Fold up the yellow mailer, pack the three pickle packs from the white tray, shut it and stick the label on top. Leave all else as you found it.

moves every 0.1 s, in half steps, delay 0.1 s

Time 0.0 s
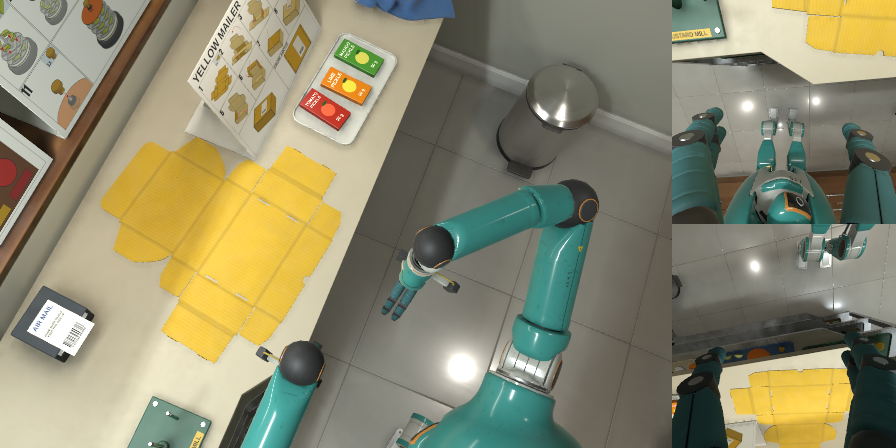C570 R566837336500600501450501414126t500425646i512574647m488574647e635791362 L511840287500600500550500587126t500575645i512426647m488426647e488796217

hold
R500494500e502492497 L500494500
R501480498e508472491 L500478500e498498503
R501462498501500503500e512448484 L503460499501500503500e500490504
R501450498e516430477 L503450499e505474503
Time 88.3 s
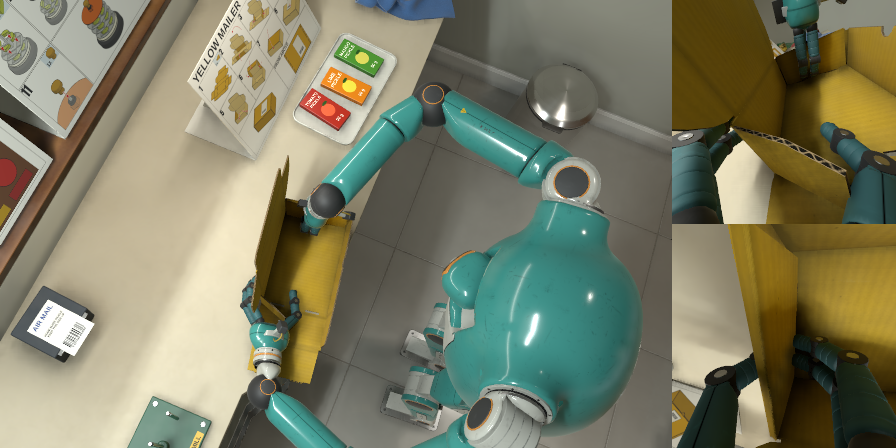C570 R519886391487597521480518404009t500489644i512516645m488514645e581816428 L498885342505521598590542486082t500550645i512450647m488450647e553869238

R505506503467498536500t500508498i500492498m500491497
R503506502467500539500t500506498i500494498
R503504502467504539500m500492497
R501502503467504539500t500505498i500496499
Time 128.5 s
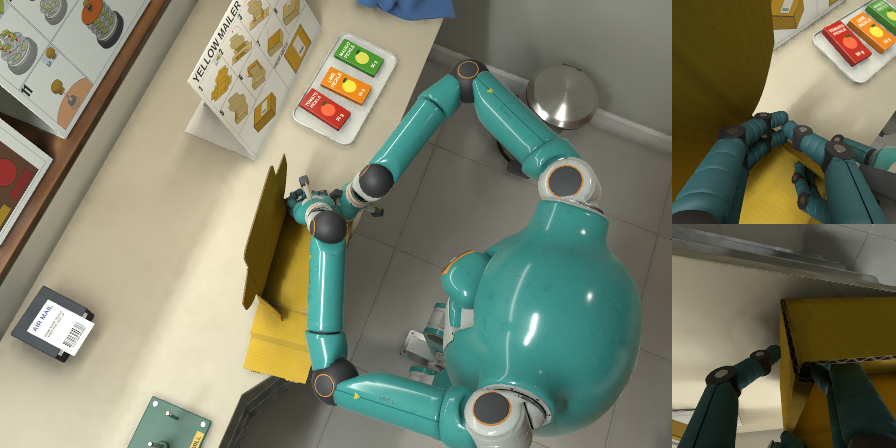C570 R529887389464593500482493402005t500490644i512512646m488511646e600821443 L514869393481579559593496536000t500506645i512496646m488498645e529845287

L497506493
L498520496
R500508500 L499528497
Re497496498 L501534498t500499500
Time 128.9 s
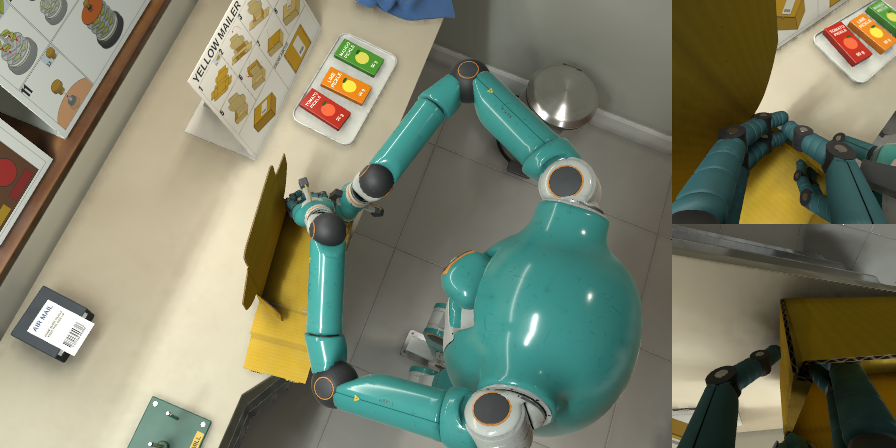C570 R529887389464593500482493402005t500489644i512512646m488511646e600821443 L513869392480578560593496536000t500506644i512497646m488499644e530846286

L501538498
L502542497
L504542498
Lt500499499
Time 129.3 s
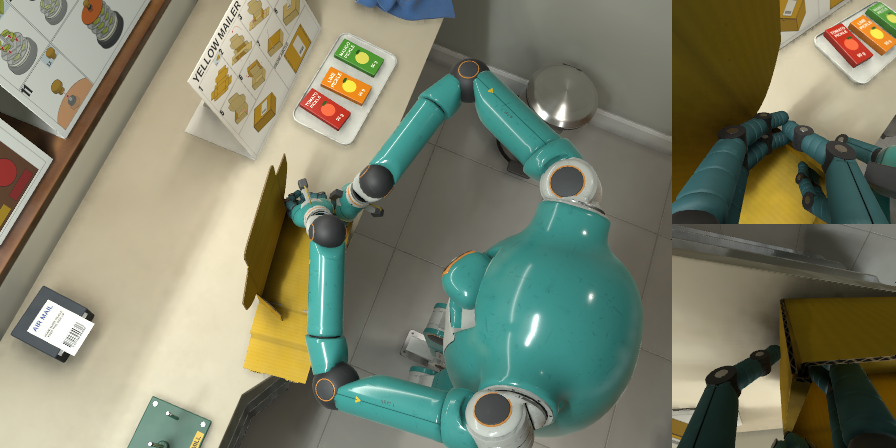C570 R529887389464593500482493402005t500489644i512512646m488511646e600820443 L512870392480577560593496536000t500507645i512497646m488500642e530846286

Lm500496504
Lm500495504
hold
Lt500499500
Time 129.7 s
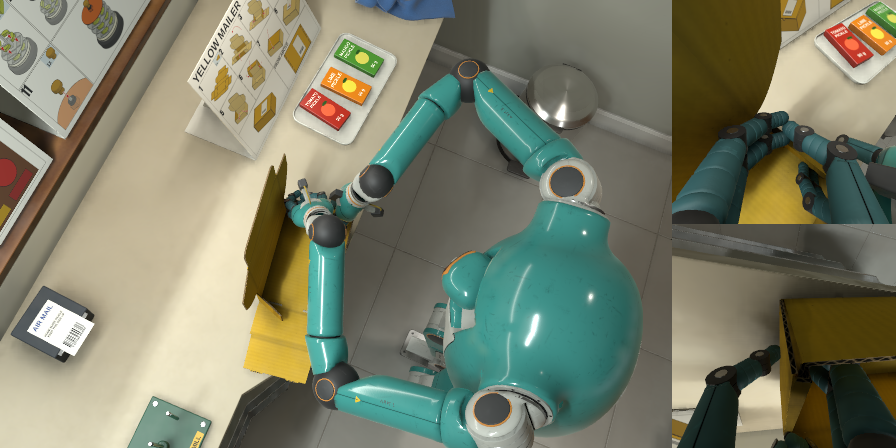C570 R529887389464593500482493402005t500489644i512512646m488511646e600820443 L512870392480577560593496536000t500507644i512497646m488500641e530846286

hold
Rt500507498i500493497m500494498 Lm500496504
R499506502t500508497m500494497 L507530497t500501500i500499500m500494504
Rt500506498i500494498m500495498 L507518497t500505500i500495500m500489505
Rt500502499i500498499m500498499 L505510496t500508501i500493501m500487505
R499504502t500499500i500501500m500501500 L502500497i500493501m500487505
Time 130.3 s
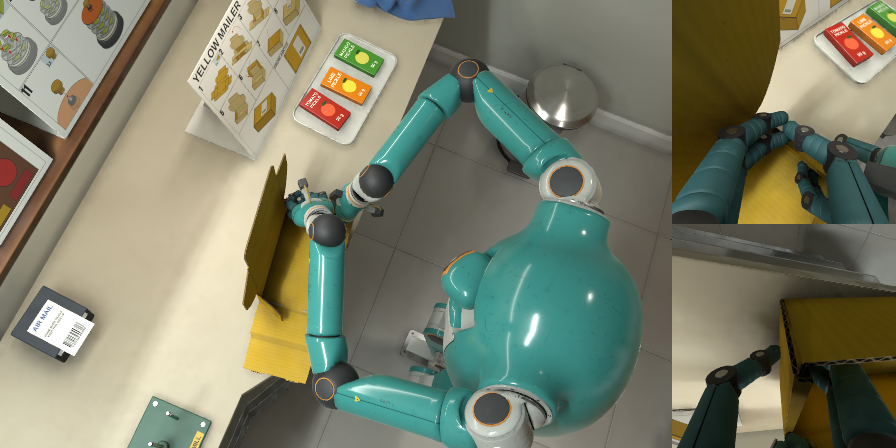C570 R529887389464593500482493402005t500489644i512512646m488511646e600820443 L513869392481578560593496536000t500510644i512495646m488497642e530846286

R499502502t500497500i500502500m500502500 L499492497m500487506
R499500502t500499500i500501500m500501500 L498484496t500502500i500496500m500486505
R499496502t500498500i500501500m500501500 L499480495504502500500m500489504
R500492500499502497500t500496500i500504500m500504500 L500480488508504502500t500503500i500496500m500496500
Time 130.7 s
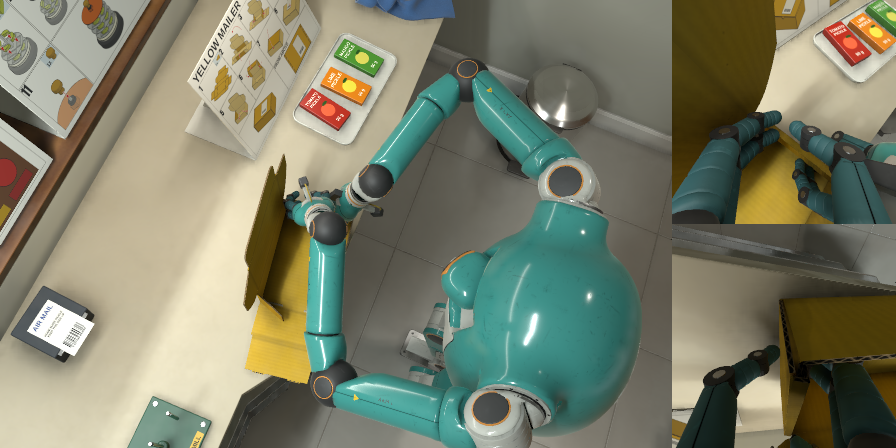C570 R528887389464593500482493402009t500487644i512514646m488513646e600819443 L513867392481578559593496536012t500515645i512488647m488484648e529845286

R500478500498502496500t500491500i500507500m500507500 L501482463514508504500m500501499
R497464501496502495500t500494501i500505500m500505500 L504480435520510505500t500504500i500495500m500500498e497524409
R495450501497502493500t500492501i500507500m500508500 L503482406523512505500e502528377
R493444500497502493500m500506501 L504484390523514505500t500504500i500495500m500496499e513526363
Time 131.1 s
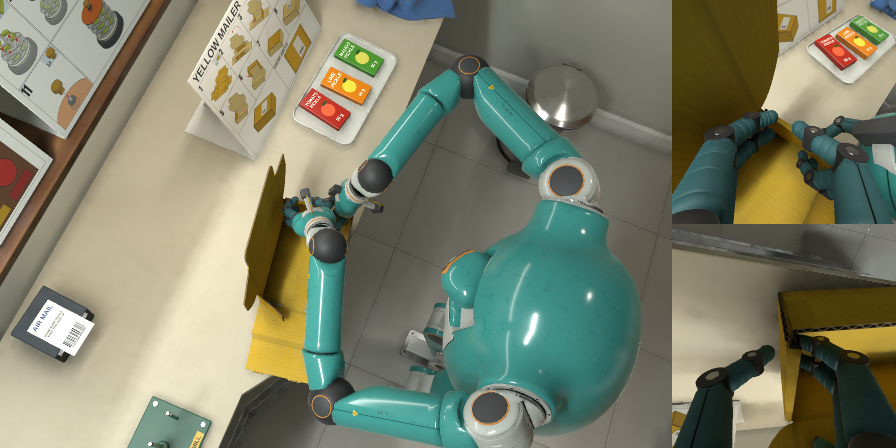C570 R528880390466594499480492402022t500480645i512520646m488519646e599815443 L514861382482570569595495530018t500519645i512484647m488483647e528849268

R492446502497504493500t500493501i500507501m500507501 L503488383523514505500m500497500e527522355
R495452501497504493500 L502490384521512504500t500504500i500495500m500496500e539512355
R495464497494500494500t500494500i500506500m500506500 L502496396519512504500e541500371
R494476491492498493500t500496500i500503500m500504500 L499502408516514505500t500504500i500495500m500496500
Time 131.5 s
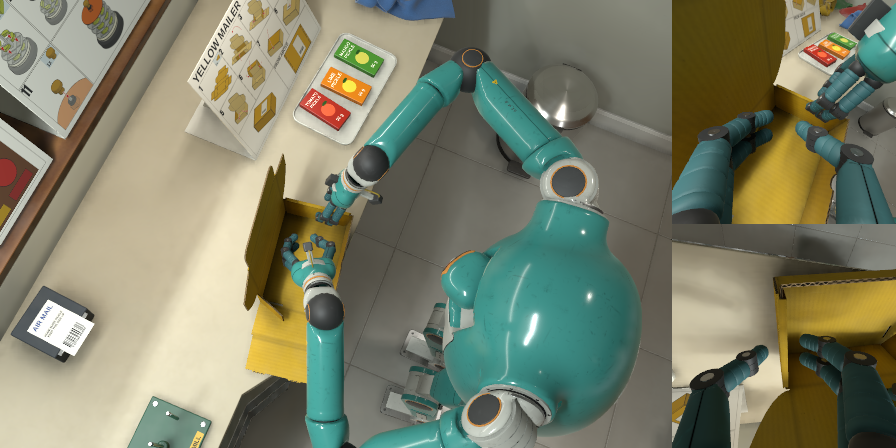C570 R527868390470595497478490403036t500473646i512526647m488526647e598809443 L514857357486557581598495520027t500523645i512479647m488479646e535851238

R488490477492494490500t500495500i500505500m500506500 L497508416511514502500t500504500m500496500
R482490456491492492500m500504500 L493506419506514501500t500504500i500496500m500495500
R476492436491492492500t500494500i500506500m500505500 L491510418504514500500t500504500i500496500m500496500
R471494424489490491500t500496500i500504500 L490514419503514502500t500504500i500495500m500496500
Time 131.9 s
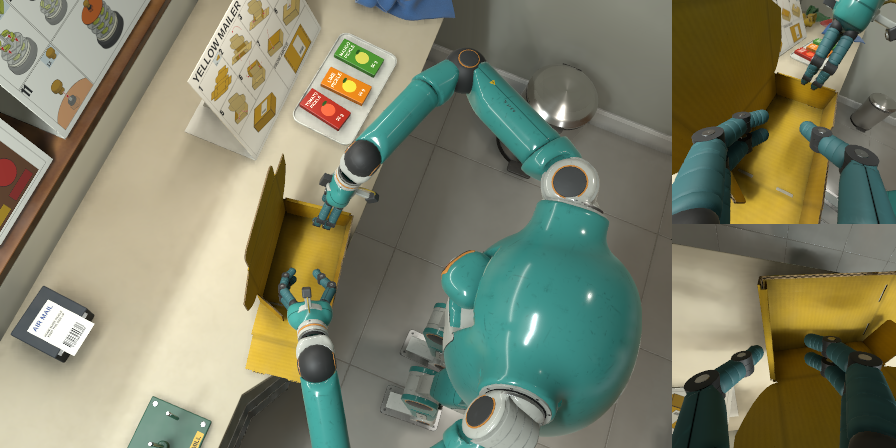C570 R524864383476596489481485403047t500467646i512531647m488532647e591809439 L514858339493551586599497510036t500527645i512474647m488474646e544846218

R471496417489490491500t500494500i500506500m500506500 L492514425505514503500t500504500i500495500m500496500
R473496418489492491500t500497500i500504500m500504500 L493514430505516503500t500504500i500496500m500496500
R476496424491492492500t500495500i500506500m500506500 L496518437503516502500t500505500i500496500m500495500
R481498435491490492500i500504500m500504500 L497518447504514500500i500496500m500496500
